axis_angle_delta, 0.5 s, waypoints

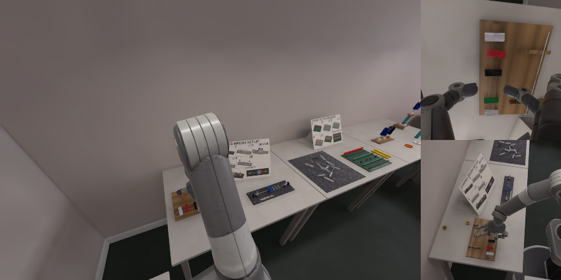R 501 -39 94, 8 -1 -100, 99 -12 8, 50, tips 0 -38 160, 30 122 159, 0 35 162, -30 125 157. Camera 19 116 850, 75 -38 -55, -45 -89 0

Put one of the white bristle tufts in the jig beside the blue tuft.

position: 2.3 9.6 -1.9; rotation: 0.29 0.95 0.14 0.6; gripper: 5.0; thumb: 0.0 0.0 0.0; index: 0.0 0.4 -0.4; middle: 0.0 0.0 0.0; ring: 0.0 0.0 0.0
